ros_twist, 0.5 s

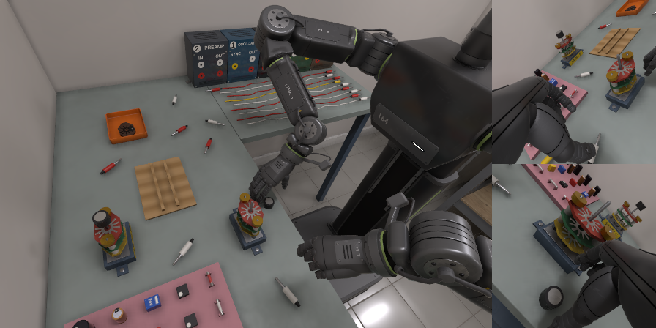R 456 -48 58, 1 0 -100, 98 17 1, 81, tips 12 -10 103, 17 89 104, 3 88 105, -11 86 103, -24 85 87. L 498 171 172, -10 -23 -97, -90 43 0, 31, tips 13 -10 104, 13 -69 105, 5 -36 62, -9 -33 56, -18 -33 50. Base. Camera 738 275 619, -34 -59 -73, -91 41 9

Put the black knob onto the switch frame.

right_twist: {linear: {x: -0.001, y: 0.003, z: -0.025}, angular: {x: 0.01, y: 0.01, z: 0.00}}
right_gripper: {position: 0.056}
right_thumb: {thumb_x: 0.000, thumb_y: 0.027, thumb_z: 0.001}
right_index: {index_x: -0.001, index_y: -0.037, index_z: 0.002}
right_middle: {middle_x: 0.000, middle_y: -0.036, middle_z: 0.000}
right_ring: {ring_x: 0.000, ring_y: -0.039, ring_z: 0.000}
right_little: {little_x: 0.001, little_y: -0.031, little_z: 0.009}
left_twist: {linear: {x: 0.000, y: 0.000, z: 0.000}, angular: {x: 0.00, y: 0.00, z: 0.00}}
left_gripper: {position: 0.030}
left_thumb: {thumb_x: 0.000, thumb_y: 0.000, thumb_z: 0.000}
left_index: {index_x: 0.000, index_y: 0.000, index_z: 0.000}
left_middle: {middle_x: 0.000, middle_y: 0.000, middle_z: 0.000}
left_ring: {ring_x: 0.000, ring_y: 0.000, ring_z: 0.000}
left_little: {little_x: 0.000, little_y: 0.000, little_z: 0.000}
cmd_vel: {linear: {x: 0.000, y: 0.000}, angular: {z: 0.000}}
